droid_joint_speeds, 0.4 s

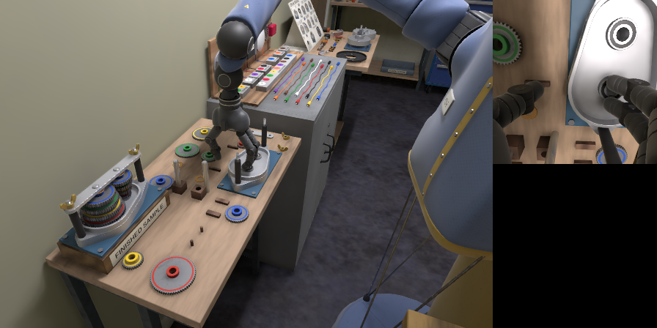R joints 116 29 -124 116 -62 12 5, 673 -118 57, -1 0 -100, -98 20 1, 76, tips 0 -50 176, 15 48 177, -15 49 177. Torso joints 645. Base. Camera 468 725 656, 15 -80 -58, -98 -19 0

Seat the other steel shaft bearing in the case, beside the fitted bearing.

[-0.02, -0.01, -0.01, -0.02, 0.00, -0.01, -0.01, 0.49, 0.000, 0.000, 0.000, 0.000, 0.003, 0.002, 0.000, 0.000, 0.000, -0.003, 0.000, 0.000, 0.000]
